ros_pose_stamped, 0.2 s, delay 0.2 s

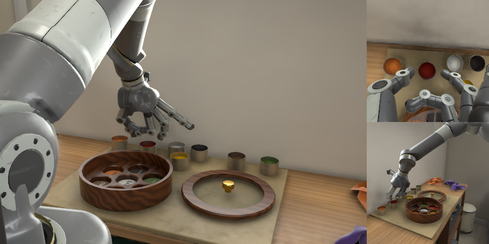R 813 9 90, 39 -11 -91, -18 -98 4, 61, tips 0 -43 176, 30 126 155, 0 41 178, -30 -25 119. Base. Camera -248 -234 498, 94 12 -33, 14 -99 3
pose: {position: {x: 0.8132, y: 0.0091, z: 0.0895}, orientation: {x: 0.974, y: -0.085, z: 0.205, w: 0.037}}
gripper: {position: 0.0610}
thumb: {thumb_x: 0.0000, thumb_y: -0.0434, thumb_z: 0.1762}
index: {index_x: 0.0303, index_y: 0.1263, index_z: 0.1553}
middle: {middle_x: 0.0000, middle_y: 0.0410, middle_z: 0.1784}
ring: {ring_x: -0.0303, ring_y: -0.0253, ring_z: 0.1192}
base: {forward: 0.0000, left: 0.0000, turn_left: 0.000}

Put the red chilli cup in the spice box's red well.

pose: {position: {x: 0.8161, y: 0.0100, z: 0.0598}, orientation: {x: 0.974, y: -0.085, z: 0.206, w: 0.037}}
gripper: {position: 0.0605}
thumb: {thumb_x: 0.0000, thumb_y: -0.0431, thumb_z: 0.1762}
index: {index_x: 0.0303, index_y: 0.1260, index_z: 0.1557}
middle: {middle_x: 0.0000, middle_y: 0.0407, middle_z: 0.1783}
base: {forward: -0.0002, left: 0.0000, turn_left: 0.000}
